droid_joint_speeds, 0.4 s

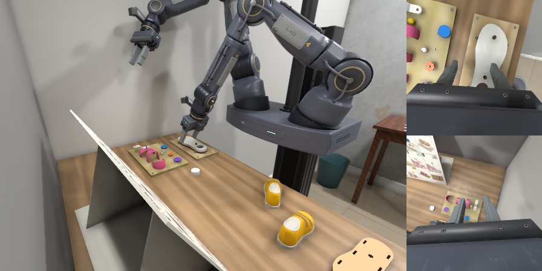R joints -19 8 -44 98 19 45 121, 499 -354 1155, 54 21 -82, 36 -93 0, 35. L joints -57 74 -11 94 63 11 92, 338 -243 842, 8 -43 -90, -99 -17 -1, 65. Torso joints 584. Base. Camera 767 447 1173, -55 -75 -37, -81 59 2

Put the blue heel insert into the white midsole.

[0.00, 0.00, 0.00, 0.00, 0.00, 0.00, 0.00, 0.68, -0.29, 0.35, -0.51, -0.59, 0.12, 0.25, 0.84, 0.52, 0.000, 0.000, 0.000, 0.000]
